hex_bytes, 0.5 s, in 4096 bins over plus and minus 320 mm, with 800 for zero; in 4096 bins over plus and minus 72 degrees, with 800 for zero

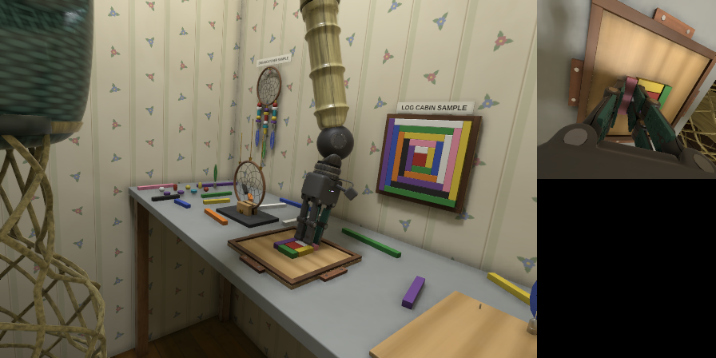R 117 253 661, -20 97 -16, -75 -25 -61, 17. Camera 289, 1 18 98, 100 -8 0

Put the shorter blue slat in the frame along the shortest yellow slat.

7F98087D0800800800BE9
